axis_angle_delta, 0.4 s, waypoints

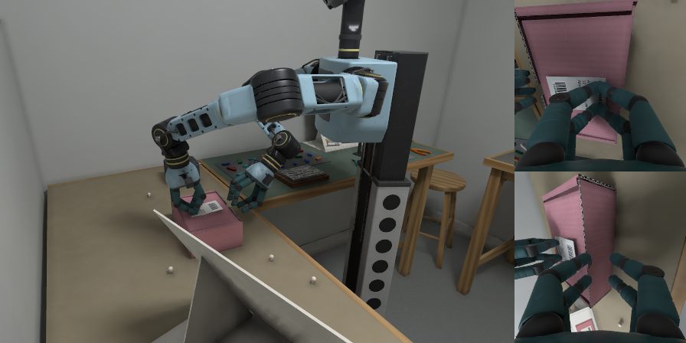R 383 178 76, 64 27 -72, -66 -28 -70, 24, tips 19 -20 131, 19 21 131, -19 20 131, -19 -21 131. L 512 232 88, -15 -7 -99, 90 39 -17, 0, tips 19 3 129, 19 -6 131, -19 -8 131, -19 1 129. Base. Camera 361 1050 521, -4 -93 -37, -100 3 1

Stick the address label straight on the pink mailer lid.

right position: 0.4 0.2 -3.6; rotation: -0.51 0.86 0.05 0.2; gripper: 2.5; thumb: 0.0 -0.1 0.1; index: 0.0 0.0 0.0; middle: 0.0 0.0 0.0; ring: 0.0 0.0 0.0
left position: -0.8 -0.2 -1.0; rotation: -0.04 0.57 0.82 0.6; thumb: 0.0 -2.3 -1.4; index: 0.0 3.8 -3.0; middle: 0.0 3.9 -3.0; ring: 0.0 -3.4 -2.8
base: 0.0 0.0 0.0
